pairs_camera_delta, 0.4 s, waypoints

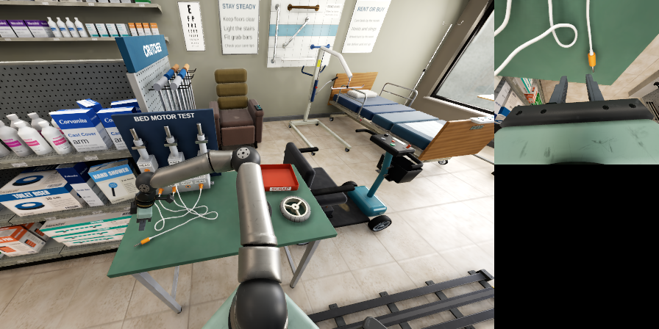R -440 247 696, -37 82 43, 43 56 -70, 33. Base. Camera 705, 0 -78 -62

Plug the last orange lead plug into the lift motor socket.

position x=+12 y=+51 z=-2 rotation rx=-0.1 ry=-5.9 rz=-5.0 | base forward=+0 left=+0 turn_left=+0.0
